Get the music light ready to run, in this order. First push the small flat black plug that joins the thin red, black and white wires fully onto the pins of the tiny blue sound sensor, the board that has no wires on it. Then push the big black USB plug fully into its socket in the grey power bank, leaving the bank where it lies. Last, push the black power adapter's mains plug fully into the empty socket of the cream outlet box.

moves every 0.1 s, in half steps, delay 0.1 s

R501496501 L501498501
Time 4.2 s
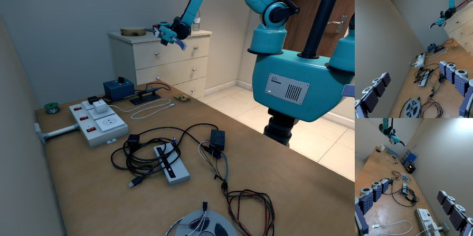C533 R493538462518507402412457481116e542459512 L577532327415507552550542576116e649457359

R503500500 L501502501
R503510500e499516499 L501510501e499516499
R503526500e499532499 L503526500e499532499
R501542501e499548499 L503542500e499548499
R501554501e494558500 L503554500e497558494
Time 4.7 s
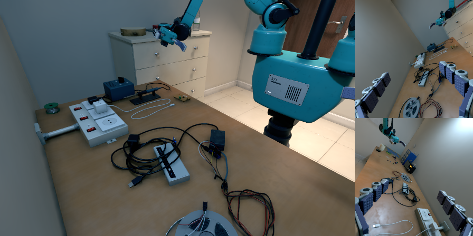C533 R493541462518507402412457481116e542464512 L577535327415507552550542576116e649461359

R501564501e490566501 L501562501e498564491
R501560501e493564501 L501560501e496564493
R501558501e494562500 L501558501e497562494
R503552500e499558499 L503552500e499558499
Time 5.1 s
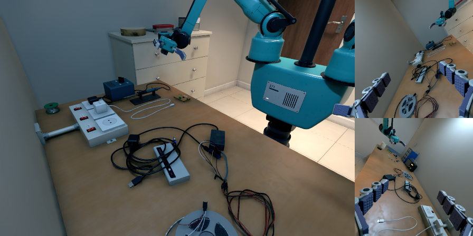C533 R493552462518507402412457481116e541474512 L577546327415507552550542576116e648471358

R503554500e499558499 L503554500e499560499
R503552500e499556499 L503552500e499558499
R501550501e499554499 L501550501e499556499
R501548501e499554499 L501548501e499554499
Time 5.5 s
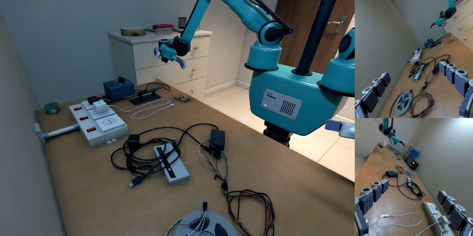C533 R493561462518507402412457481116e541484512 L578556327415507552550542576116e649481358

R501550501e499556499 L501550501e499556499
R503552500e499556499 L501552501e499558499
R503546500e501552499 L501546501e499554501
R503534500e506542497 L503534500e500544506
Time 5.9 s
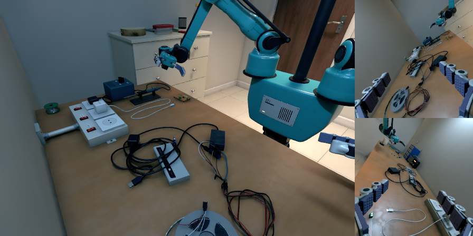C533 R493571462518507402412457481116e541493512 L577565327415507552550542576116e649490358

R501516501
L503504500
hold
hold
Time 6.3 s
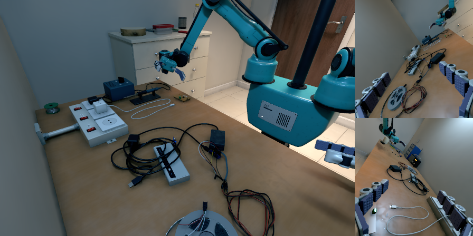C533 R493574463518507402412457481116e542495512 L578568327415507552550542576116e649493359

hold
hold
hold
R504500480509504498460 L493500504495502494460
R506500456517508495460 L484504506487502485460
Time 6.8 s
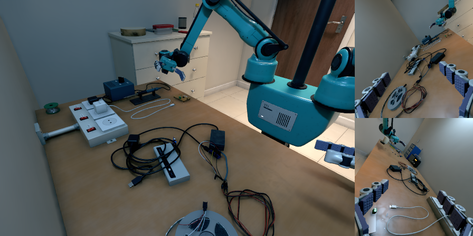C533 R493574462518507402412457481116e542495512 L578568327415507552550542576116e649493359

R509500427529514490460 L473506511480504475460
R510500410536518486460 L470508514475504469460
R512502403540520485460 L464510517472506466460
R512502400540520485461 L464510517469506466460
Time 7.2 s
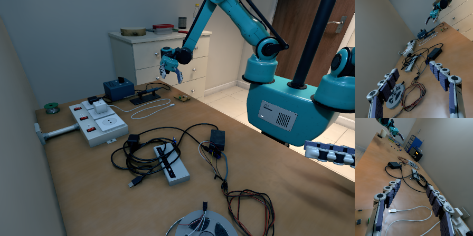C533 R494575450511522403408466481048e550485503 L573570329418525552558542570076e646486366

R512502400540520485500 L464510517469506466460
R512502400540522485500 L464508517468506467460
R512502400542522487500 L465508515466506469500
R514502399542522487500 L465508515463508471500
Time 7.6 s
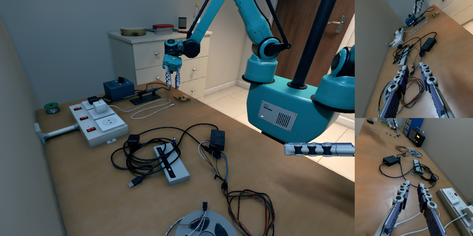C533 R496576433504544410403479485021e562475492 L566572331428550549569541560012e644479376

R514502399542522487500 L465508515462510473500
R514500399540522485500 L465508515463510474500
R512500400540522485500 L467508514462512475500
R512504400540520485500 L467506514460512477500
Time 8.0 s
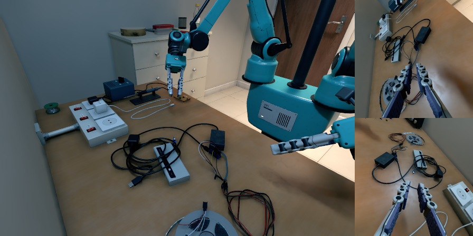C533 R498577415499565424401490493021e573470484 L560574334441570539579541546013e641474384

R511526401539520486500 L468506513461514478500
R510548410533518489500 L467506514460514480500
R506560432522512494500 L468506513460514482500
R502558460510506496500 L467506514460516482500
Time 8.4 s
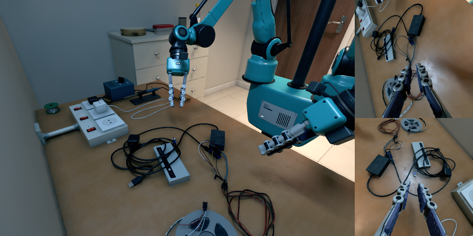C533 R500582399497580440400499503021e573471475 L554576336454585526587539530013e639471392

R502540485 L470504514460516485500
L470504514460518485500
R503504500500500500500 L470504511458518487500
L470504511458520487500
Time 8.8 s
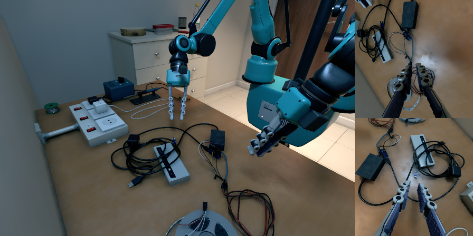C533 R500589396497582443400500505021e570474472 L549577338464593509593535512013e637469398

L470504511460520488500
L470504511461520489500
L470502511461520489500
L470502511459522491500
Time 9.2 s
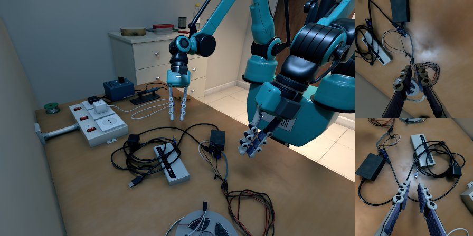C533 R500589396497582443400500505021e570474472 L543579339471595490596529493013e634469402

L470502511459524491500
L470502511461524492500
L470502511461524492500
L471502510459524494500
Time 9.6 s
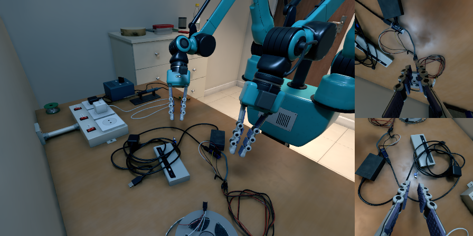C533 R500589396497582443400500505021e570474472 L538580341473592472595520474013e631469406

L470502511459524494500
L471506510462524494500
L473526511465522494500
L475548509468520494500
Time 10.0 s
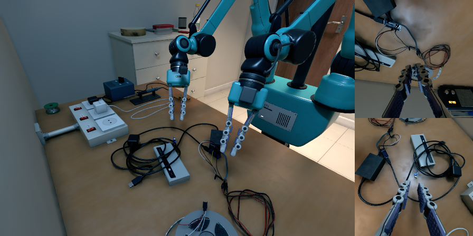C533 R500589396497582443400500505021e570474472 L532581342471585455590508458013e627471408

L484560506478514496500
L491558502487508498500
L499538501
L501518501
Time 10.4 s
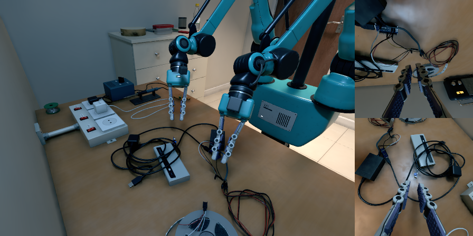C533 R500589396497582443400500505021e570474472 L529591343469579447587500450013e619476406

hold
hold
hold
hold
hold
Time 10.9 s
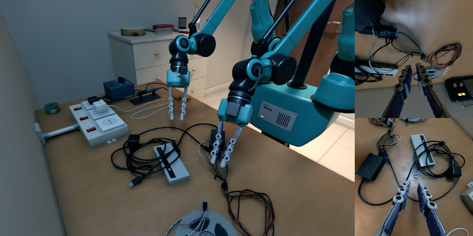C533 R500589396497582443400500505021e570474472 L529592343469579447587500450013e618476406

R503494500 L503494500
hold
L504494502
R503494500
L503496500
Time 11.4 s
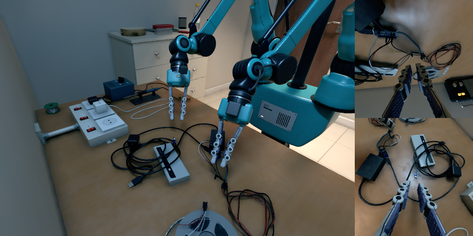C533 R500589396497582443400500505021e570474472 L530592344469579447587500450013e618476406

hold
hold
R499516490 L497514494499494501500
R497538481 L492530488499490501500
R491554473 L491538487500488500500
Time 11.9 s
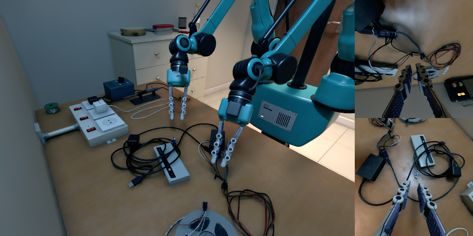C533 R500591394497582443400500505021e568475471 L529594343470578445588500452013e616478405

R491560473 L491534490500490500500
R494552473 L496526496
R498544474 L499520499
R500526470 L501518499
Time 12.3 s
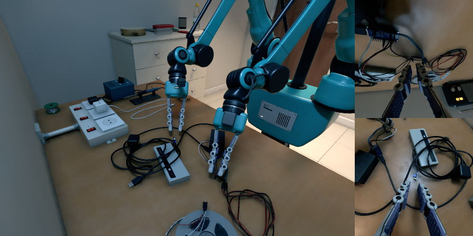C533 R498600390497582442400500505021e562482465 L528599341473578444590500456013e612482404

R500514467 L503516500
R500502467 L503510500
R500500467
R502500466
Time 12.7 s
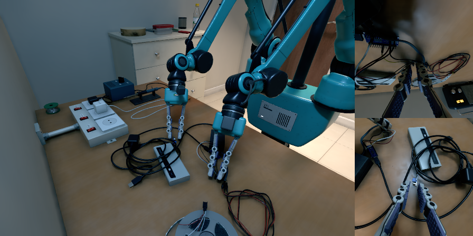C533 R498603385497582443400500505021e561484462 L528602341473578444590500456013e610483403

R500500467 L500500500
hold
R501500486
hold
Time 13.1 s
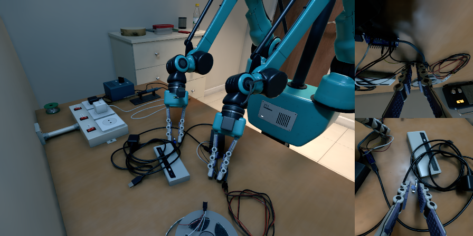C533 R498603381497582443400500505021e561485460 L528602341473578444590500456013e610483403

hold
hold
R501502499 L503500503503500500500
L504502504503502500500
hold
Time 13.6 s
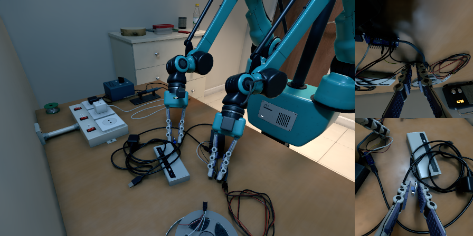C533 R498603380497582443400500505021e561485460 L528602341473579444590500456013e610483403

hold
hold
R500502497500500500490 L503502500503500500487
R500502497500500500490
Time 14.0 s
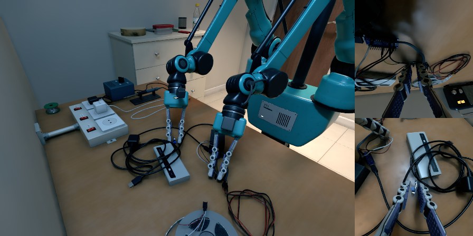C533 R498603380497582443400500505021e561485460 L528602342472579445589500455013e610483403

R500502497500500500490
R501502499500498500492
R501500499501500501494 L500500503501500501500
R503500500501500501494
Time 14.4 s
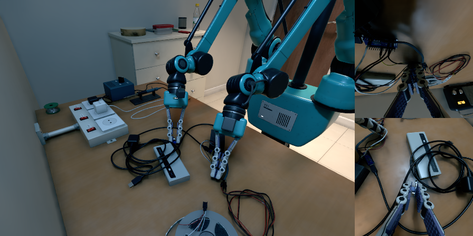C533 R498603380497582443400500505011e561485460 L528603341472579445589500455001e610483403

R503500500500500500495
hold
hold
hold
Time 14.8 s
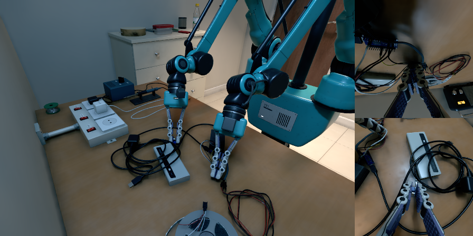C533 R498603380497582442400500505010e561485460 L528603341472579445589500455001e610483403

hold
hold
L501474501
L501448501501502499500
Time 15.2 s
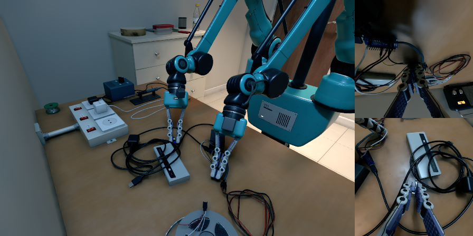C533 R498603380497582442400500505010e561485460 L528603342472579445589501455001e611483403

L499428501503508494500
R503500503 L496428504506516489500
R502492514 L491448505509526483500
R503480527 L487472509511534479500
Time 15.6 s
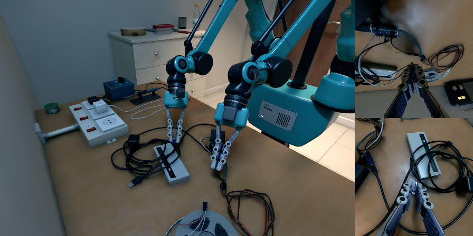C533 R498603380497582442400500505010e561485460 L527592342473582449587498450001e618477405

R504460540 L487488512511538476500
R505446541 L486494515513540475500
R505448533490496501500 L486494515513540475500
R508460517480492499500 L485496513512540478500
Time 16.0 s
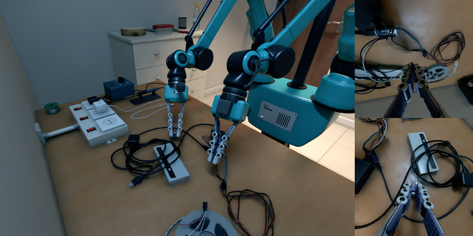C533 R498597386497582442400500505010e564480466 L525590344475589461573491432001e618477404

R508478503466488498500 L485496513514542479500
R509492492459486496500 L485496513514542482500
R511500488455484498500 L485496513514544482500
R511502485455482498500 L485494513514544485500
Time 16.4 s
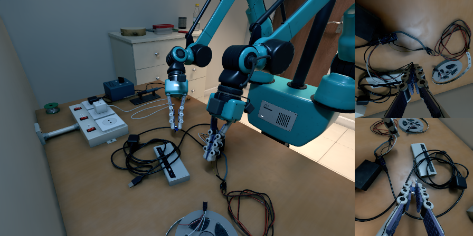C533 R500594387502569428400501498010e560482468 L522590346478594474553489416001e617479402

R511504485455482498500 L487496512515544487500
R512504484456482496500 L487494512516544488500
R511502488462486497500 L487496512516546491500
R509500489470490497500 L488494514516546494500
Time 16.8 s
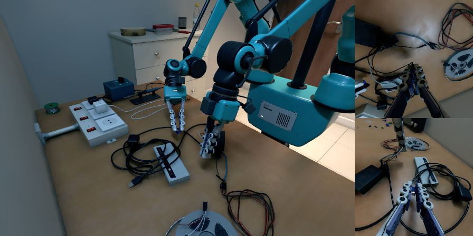C533 R501595384511548413401501487010e550492467 L520589348481597488528493404001e614481399

R506498495483494499500 L488494514516546497500
L488494511516546497500
L488496511516546499500
L487496512517546501500
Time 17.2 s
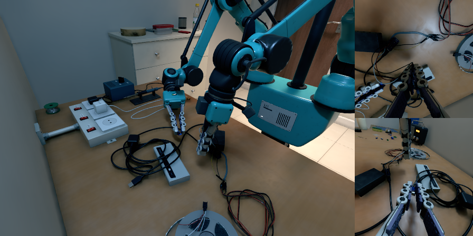C533 R502595383515539409401500484010e547495466 L517589350483598502501502400001e612485396

L487494512517546504500
L487494512515546505500
L488494511517546507500
L487494512515544508500
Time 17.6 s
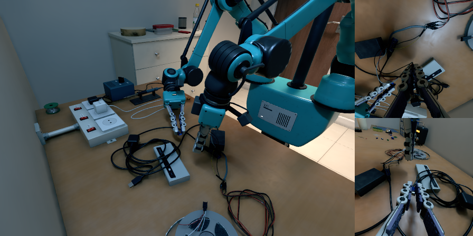C533 R502595383515539409401500484010e547495466 L514589353484597516474511404001e609489392

L488494514517544509500
L488494514515544511500
L488496511515544514500
L488494511516544515500
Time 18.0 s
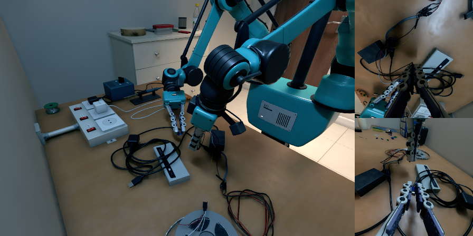C533 R502595383515539409401500484010e547495466 L512588355484594529449518416001e607494389

L488494511515544516500
L488494511516544518500
L489494512515542519500
L488494511516542521500
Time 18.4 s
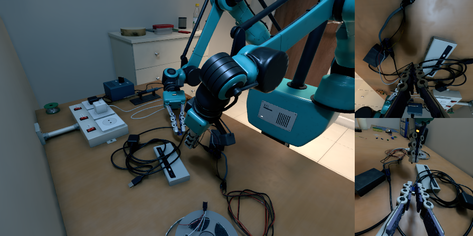C533 R502595383515539409401500484010e547495466 L510588356485590541427518434001e604500385

L488494511514540522500
L488494511516540523500
L489494512516540523500
L489494512516540523500
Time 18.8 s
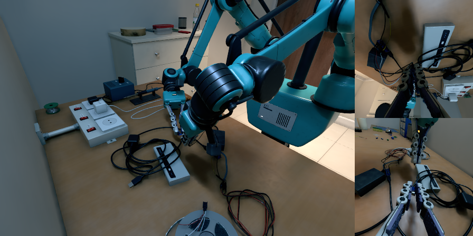C533 R502595383515539409401500484010e547495466 L507587358485584553412513455001e601506382

L489494512514538525500
L488496514513536523500
L490500528510528518500
L489504542508520512500
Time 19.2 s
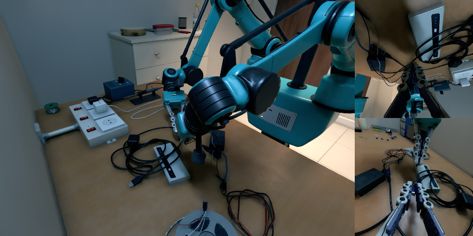C533 R502595383515539409401500484010e547495466 L505587360487577563403503477001e599514380

L492504548
L495502542
L499500525
L501498513
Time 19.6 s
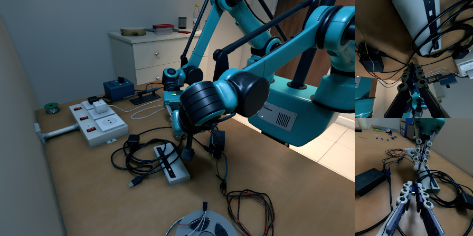C533 R502595383515539409401500484010e547495466 L503588368489575565401500483001e598513382

hold
hold
hold
R501494499507500502500
R501490499518500502500
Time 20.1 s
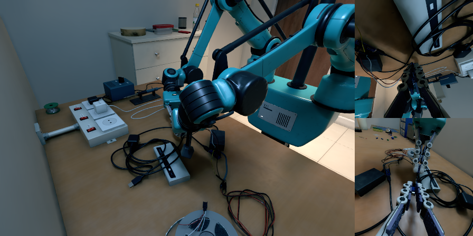C533 R502595383515539409401500484010e547495466 L503588368489575565401500483001e597513382

R502486496531500504500
R503484494539500508500
R503482494543500509500
R503482494546500509500
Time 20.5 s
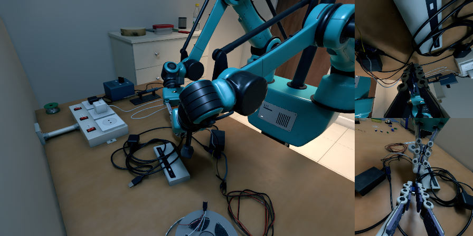C533 R502594382514555418401500483010e555487466 L503588369489575565401500483001e597513382

R503480497545502508500
R503480497543502509500
R503482497536500508500
R501486499527500506500
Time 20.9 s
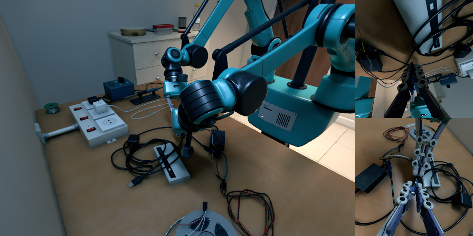C533 R502591381511575435401500484010e564480465 L503588368489575565401500483001e597513382

R501490499517500504500
hold
hold
hold
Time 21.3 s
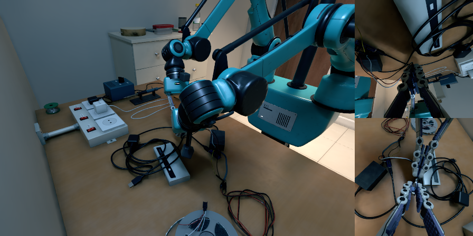C533 R502590381509582443401500483010e566479465 L503588368489575565401500483001e597513382

hold
L501498504
L501500507
L501502513
L501500513
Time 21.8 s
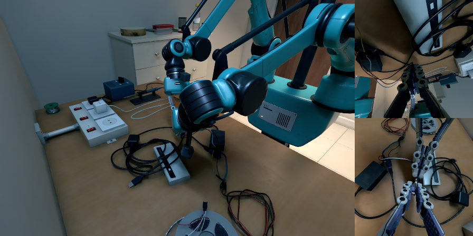C533 R502590381509582443401500483010e565479465 L503589369489575565401500483001e597512383

L501498510
hold
hold
hold
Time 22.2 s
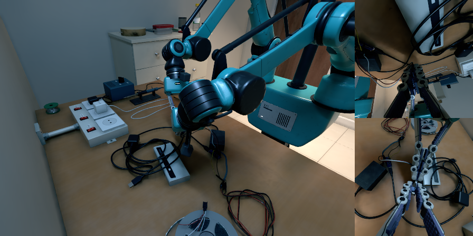C533 R502590381509582443401500483010e565479465 L503589371489575565401500483001e597512383

L504498502
hold
L503498503
L501496504
L500496506
L501496507
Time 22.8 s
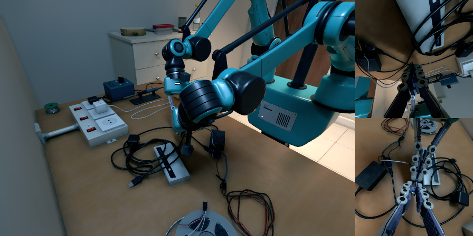C533 R502590381509582443401500483010e565479465 L503589371489575565401500483001e597511383

R501496499 L501496507
hold
R501496499 L501498504
hold
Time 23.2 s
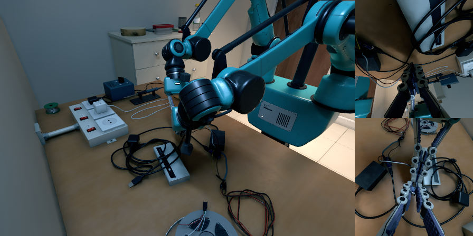C533 R502590381509582444401500483010e565479465 L503589372489575565401500483001e597511384

hold
R502496496 L501498504
R503496494 L501496507
R503496492 L501496510
R503496492 L501496513
R503496492
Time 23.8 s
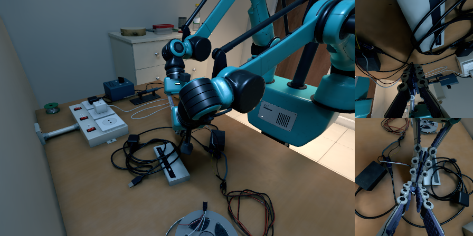C533 R502590381509582444401500483010e566479464 L503589372488576564402500482001e598510384

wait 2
R502498496 L501498507
R501498499 L501498504
R501498501 L501498501
R500496506 L503498497
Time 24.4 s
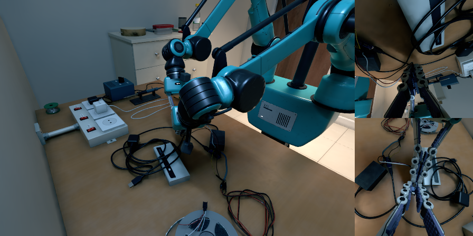C533 R502590381509582444401500483010e566479465 L503589372489576565402500483001e597511384

hold
hold
hold
R500496503
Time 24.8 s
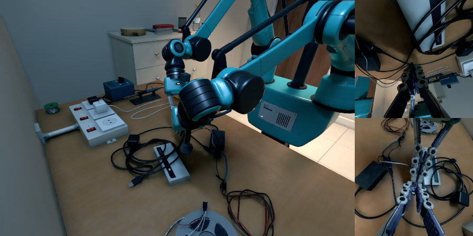C533 R502590381509582443401500483010e565479465 L503589372489575565401500483001e597511384

R501496501 L501498499500500500510
L501498499500500500507
hold
L503496500
hold
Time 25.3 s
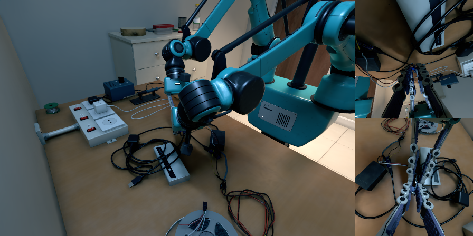C533 R502590381509582443401500483010e565479465 L503589372489575565401500483013e597511384

hold
L501494499
L505478488
R501498499 L507460472500500500517
R503508500 L509442454499500501500
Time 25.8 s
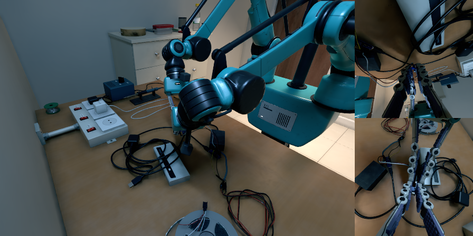C533 R502590381509582443401500483010e565479465 L503588371489575565401500483013e598511383

R506518500500502500500 L509436441497502503500
R517522501499506499500 L494450443487508509500
R528518501500510497500 L480472451475516514500
R540514502500512497500 L468490462466520520500
